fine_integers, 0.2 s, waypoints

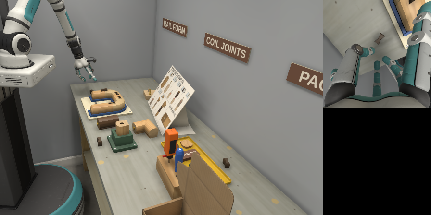R 287 407 901, 23 9 -97, -86 -44 -25, 29, tips 0 -22 146, 110 -35 132, 13 18 147, -13 18 146, -112 -36 129. Base. Camera 706 -1211 1520, 6 89 -45, 100 -3 7
28691,40713,90135,-24932,15386,-2177,2867,0,-2213,14645,10984,-3543,13203,1296,1820,14677,-1330,1820,14637,-11211,-3627,12948,0,0,0

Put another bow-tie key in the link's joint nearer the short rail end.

28621,40605,89963,-26468,13186,-3574,2916,0,-2164,14649,11329,-3647,12850,1309,1855,14692,-1359,1842,14652,-11242,-3630,12921,4,-17,0
